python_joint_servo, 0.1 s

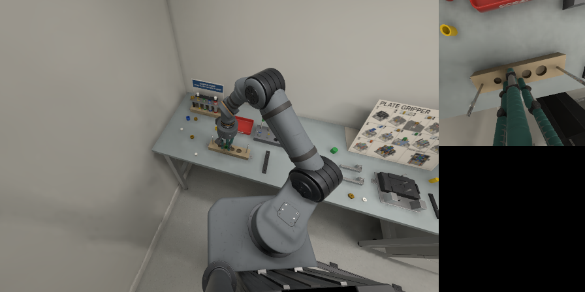R joints 45 -79 53 98 -9 34 15, 501 105 45, 0 0 -100, 17 -99 0, 28. Torso joints 855. Camera 9 165 825, 54 -2 -84, -5 -100 0
arm.servo_j([0.792, -1.371, 0.928, 1.702, -0.151, 0.595, 0.253])
arm.gripper.move(0.028)
torso.move(0.855)

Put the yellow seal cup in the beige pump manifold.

arm.servo_j([0.792, -1.371, 0.919, 1.705, -0.153, 0.601, 0.252])
